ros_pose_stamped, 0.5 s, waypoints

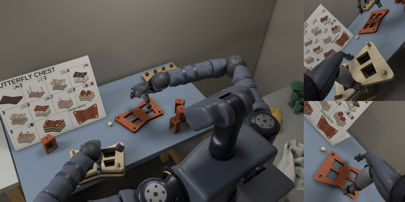R 581 -77 90, 1 0 -100, 99 11 1, 96, tips 15 -12 123, 24 106 124, 6 106 125, -10 40 66, -21 39 60. L 437 229 63, 1 0 -100, -92 40 -1, 93, tips 15 7 124, 23 -102 126, 7 -100 125, -9 -41 57, -21 -40 52. Base. Camera -297 500 1147, 57 -42 -71, -58 -81 1
right_pose: {position: {x: 0.5815, y: -0.0774, z: 0.0899}, orientation: {x: 0.665, y: 0.746, z: 0.003, w: 0.001}}
right_gripper: {position: 0.0960}
right_thumb: {thumb_x: 0.0153, thumb_y: -0.0118, thumb_z: 0.1229}
right_index: {index_x: 0.0239, index_y: 0.1056, index_z: 0.1241}
right_middle: {middle_x: 0.0063, middle_y: 0.1061, middle_z: 0.1254}
right_ring: {ring_x: -0.0099, ring_y: 0.0400, ring_z: 0.0656}
right_little: {little_x: -0.0213, little_y: 0.0386, little_z: 0.0596}
left_pose: {position: {x: 0.4373, y: 0.2285, z: 0.0627}, orientation: {x: -0.547, y: 0.837, z: -0.003, w: 0.002}}
left_gripper: {position: 0.0926}
left_thumb: {thumb_x: 0.0151, thumb_y: 0.0070, thumb_z: 0.1243}
left_index: {index_x: 0.0233, index_y: -0.1015, index_z: 0.1256}
left_middle: {middle_x: 0.0067, middle_y: -0.0997, middle_z: 0.1253}
left_ring: {ring_x: -0.0095, ring_y: -0.0408, ring_z: 0.0573}
left_little: {little_x: -0.0212, little_y: -0.0403, little_z: 0.0522}
base: {forward: 0.0000, left: 0.0000, turn_left: 0.000}

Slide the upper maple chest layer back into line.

right_pose: {position: {x: 0.5824, y: -0.0776, z: 0.0901}, orientation: {x: 0.665, y: 0.746, z: 0.003, w: 0.000}}
right_thumb: {thumb_x: 0.0153, thumb_y: -0.0119, thumb_z: 0.1228}
right_index: {index_x: 0.0238, index_y: 0.1048, index_z: 0.1245}
right_middle: {middle_x: 0.0063, middle_y: 0.1064, middle_z: 0.1254}
right_ring: {ring_x: -0.0100, ring_y: 0.0400, ring_z: 0.0657}
right_little: {little_x: -0.0211, little_y: 0.0386, little_z: 0.0597}
left_pose: {position: {x: 0.4506, y: 0.2128, z: 0.0627}, orientation: {x: -0.567, y: 0.824, z: 0.000, w: 0.001}}
left_gripper: {position: 0.0782}
left_thumb: {thumb_x: 0.0160, thumb_y: -0.0208, thumb_z: 0.1270}
left_index: {index_x: 0.0234, index_y: -0.0892, index_z: 0.1282}
left_middle: {middle_x: 0.0057, middle_y: -0.0851, middle_z: 0.1253}
left_ring: {ring_x: -0.0101, ring_y: -0.0435, ring_z: 0.0556}
left_little: {little_x: -0.0209, little_y: -0.0404, little_z: 0.0520}
base: {forward: 0.0000, left: 0.0000, turn_left: -0.001}
